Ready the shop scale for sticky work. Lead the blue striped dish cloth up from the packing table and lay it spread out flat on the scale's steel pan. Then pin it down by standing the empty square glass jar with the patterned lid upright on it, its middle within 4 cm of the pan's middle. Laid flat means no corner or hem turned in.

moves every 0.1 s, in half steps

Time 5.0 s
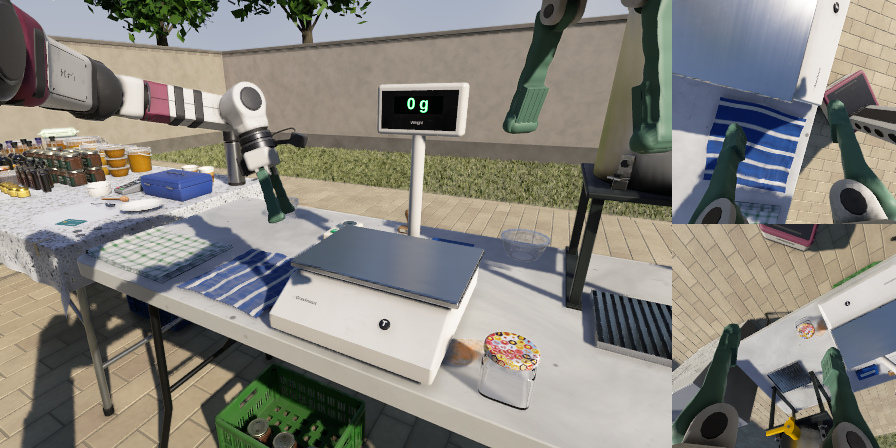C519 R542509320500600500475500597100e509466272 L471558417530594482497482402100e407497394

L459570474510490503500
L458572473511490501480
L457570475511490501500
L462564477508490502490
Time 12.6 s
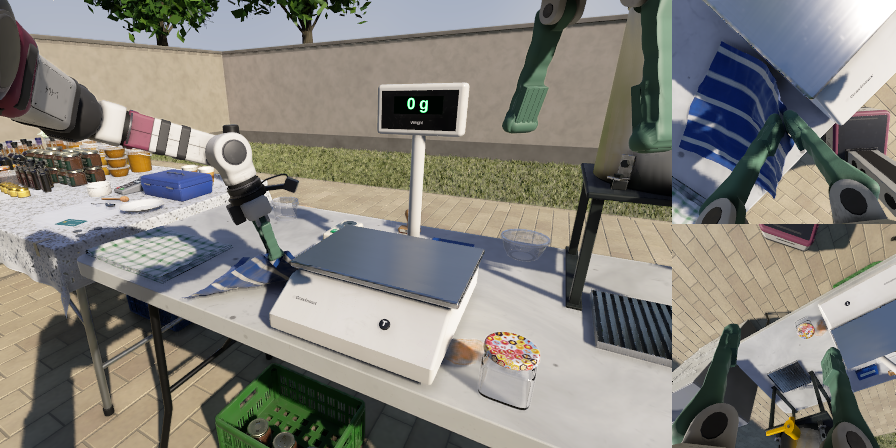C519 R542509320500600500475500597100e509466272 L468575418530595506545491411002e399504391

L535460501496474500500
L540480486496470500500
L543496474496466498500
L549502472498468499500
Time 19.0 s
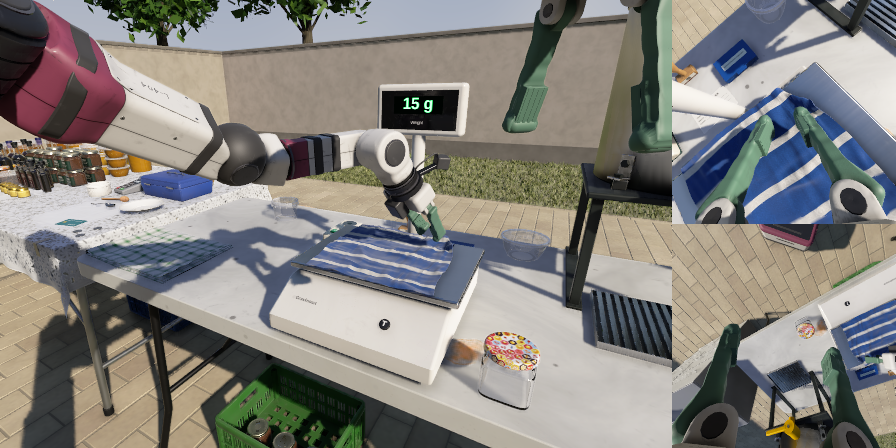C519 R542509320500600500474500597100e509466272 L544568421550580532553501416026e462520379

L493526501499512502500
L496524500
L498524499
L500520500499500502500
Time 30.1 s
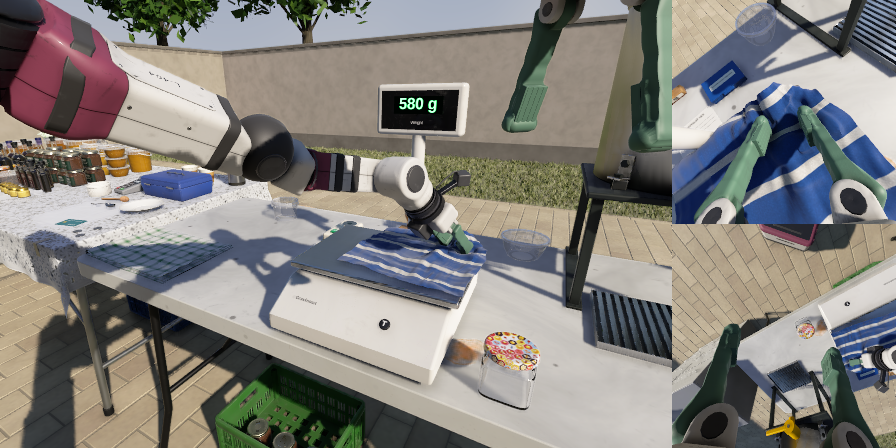C519 R542509320500600500474500597100e509466272 L557573418559572537553500415035e473517372

hold
L500506500
L498496499
L495480497
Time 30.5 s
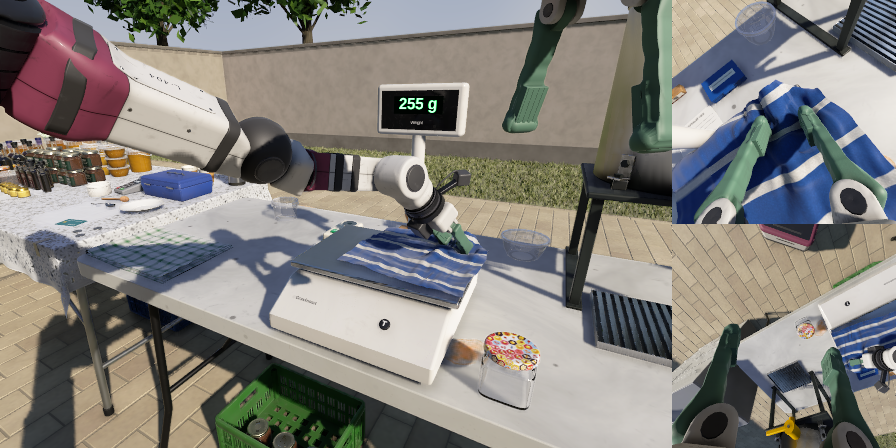C519 R542509320500600500475500597100e509466272 L557572418558572537553500415036e472518373

L492456494
L486442491
L486450491
L492466494
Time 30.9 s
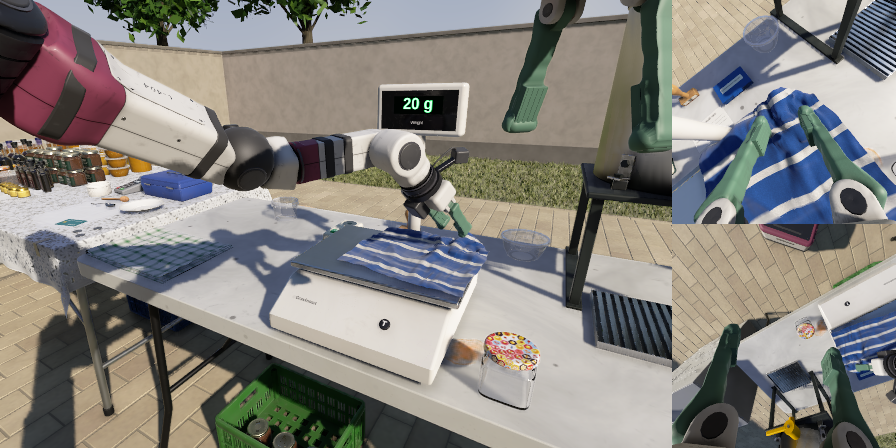C519 R542509320500600500475500597100e509466272 L554563417559572537553500415036e466521376

L498482499
hold
hold
hold
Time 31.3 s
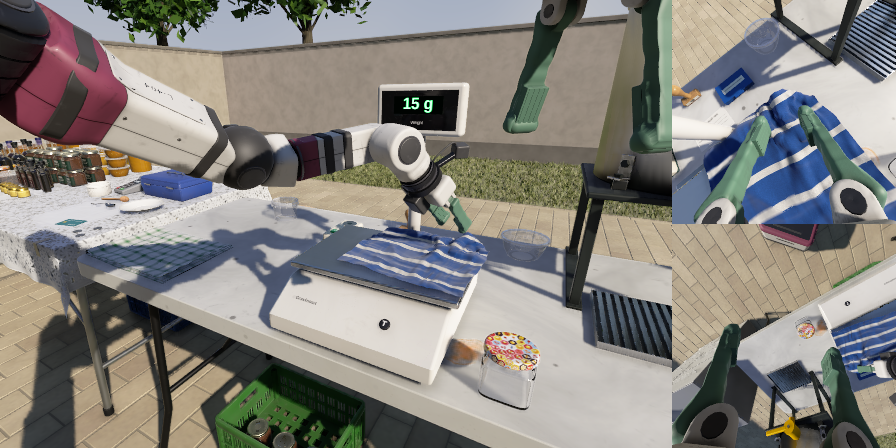C519 R542509320500600500475500597100e509466272 L554561417558572537553500415036e465520377

L490502497499506502503
L481504498499510506512
L468508498496516513500
L457512497494524517521
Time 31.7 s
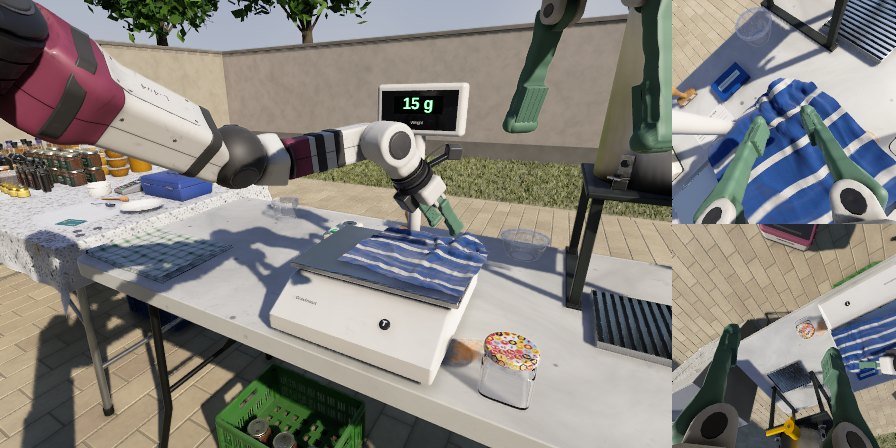C519 R542509320500600500474500597100e509466272 L550562416557576532547502412041e462521379

L451516496493528519500
L448514497493528519518
L446514496492528521500
L449514495492528521513
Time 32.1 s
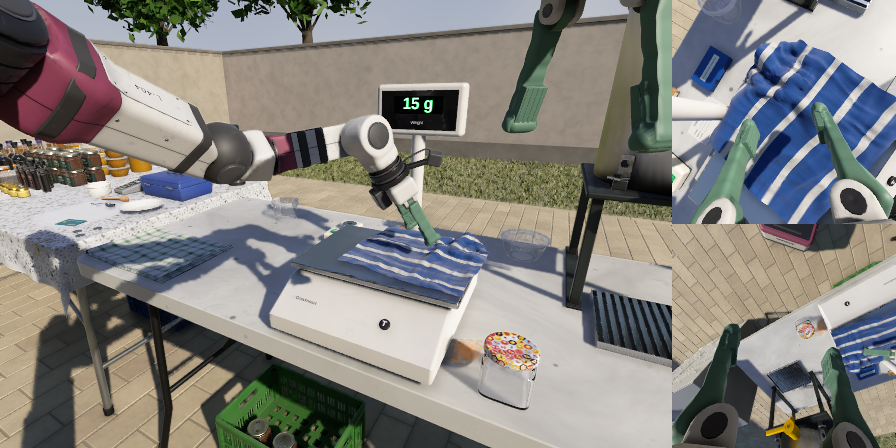C519 R542509320500600500474500597100e509466272 L537565415549586514524502403068e456520382

L453516495493526519500
L458518495492522516500
L470524499495516511500
L483530498499508506500
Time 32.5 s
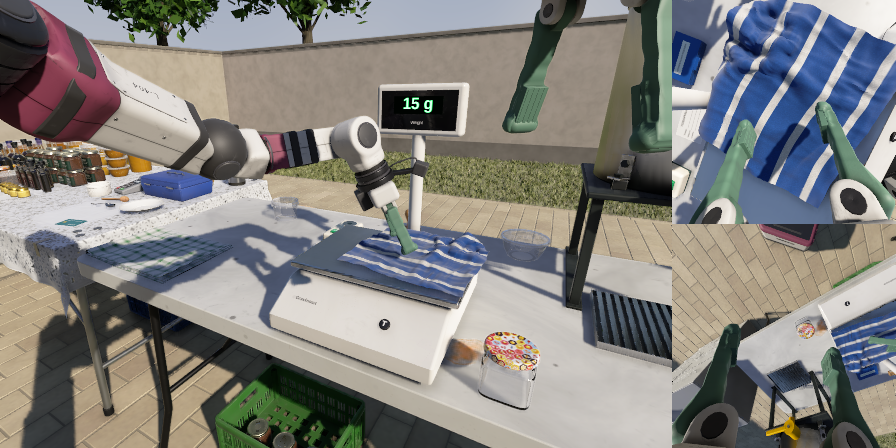C519 R542509320500600500475500597100e509466272 L529570415541591504509500400075e454519384

L494530499500504504500
L498526499499500502500
L492514498
L480504499500496500500
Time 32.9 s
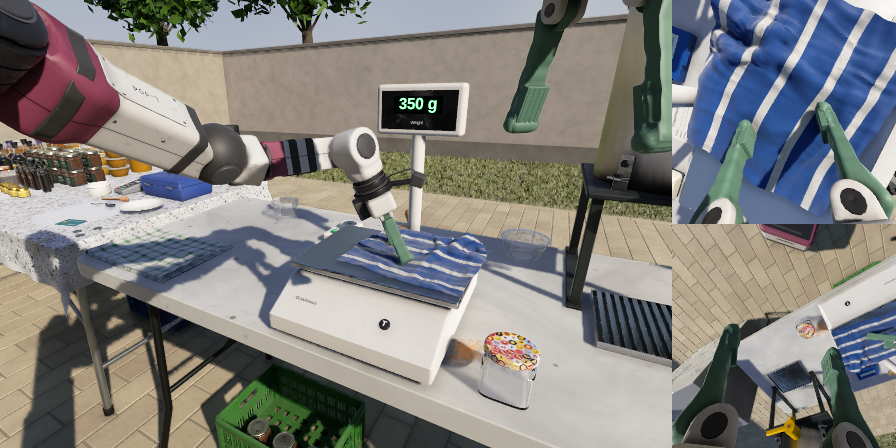C519 R542509320500600500475500597100e509466272 L528574414540591503509500400076e454520383

L473504500500494500500
L471504500
L471504500500496500500
L471504500499494502500
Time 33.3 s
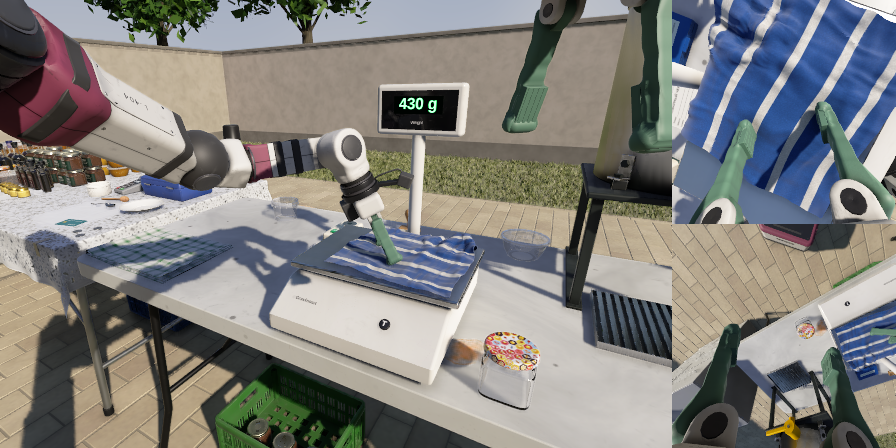C519 R542509320500600500475500597100e509466272 L522574414541591505512500401076e447522385

L471504500499494502500
L471504500500494500500
L470504499
L471504500499496502500
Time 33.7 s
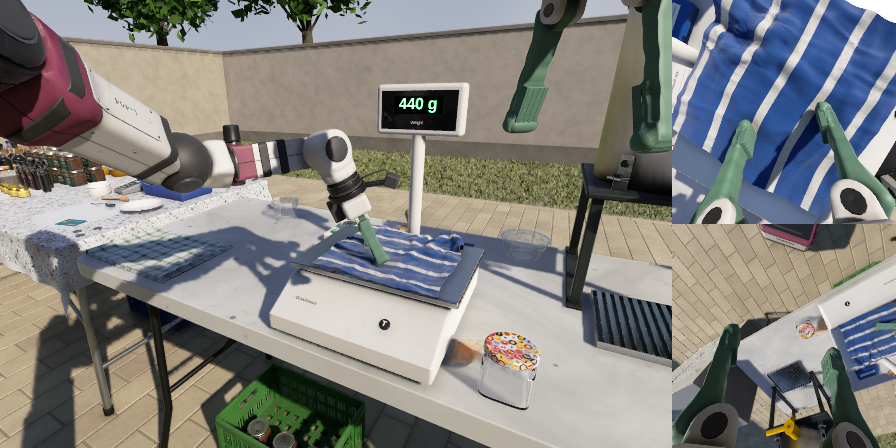C519 R542509320500600500474500597100e508466272 L516574414540591507516500401076e440523386

L474504499499494502500
L477502498
L487492498
L498478499
